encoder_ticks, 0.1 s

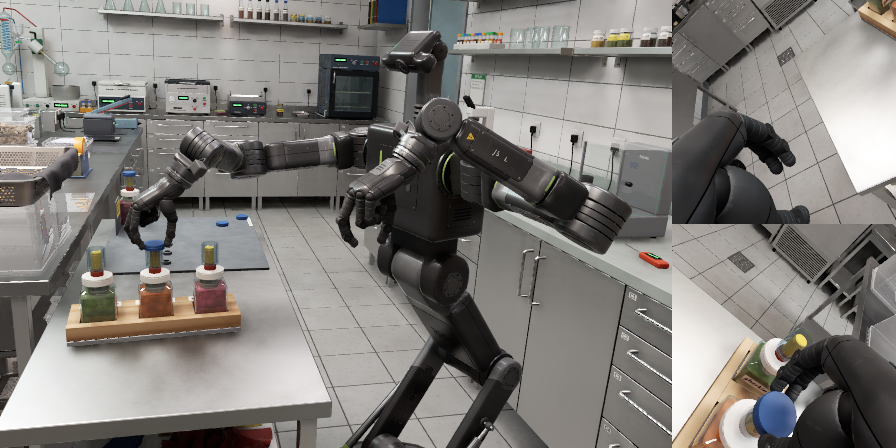R joints 84 17 -70 71 -135 86 -118, 641 -91 200, 2 2 -100, 97 -23 1, 36, tips 15 18 124, 24 68 125, 6 69 125, -10 42 56, -22 42 51. L joints 79 79 -48 118 87 -84 24, 405 342 302, 0 0 -100, -97 24 0, 37, tips 15 -21 125, 24 -73 125, 7 -73 125, -10 -40 66, -21 -39 59. Torso joints 336. Base. Camera 981 1119 585, -53 -81 -26, -84 54 5
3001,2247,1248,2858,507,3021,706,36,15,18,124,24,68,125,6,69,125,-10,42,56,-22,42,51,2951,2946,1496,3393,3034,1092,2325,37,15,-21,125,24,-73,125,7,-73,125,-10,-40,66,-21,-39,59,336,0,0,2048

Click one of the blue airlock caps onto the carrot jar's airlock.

3001,2247,1248,2857,508,3021,705,21,16,34,122,23,59,123,6,61,122,-11,42,56,-21,41,51,2951,2945,1496,3394,3033,1092,2326,37,16,-21,125,24,-73,125,7,-73,125,-10,-40,66,-21,-39,59,336,0,0,2048
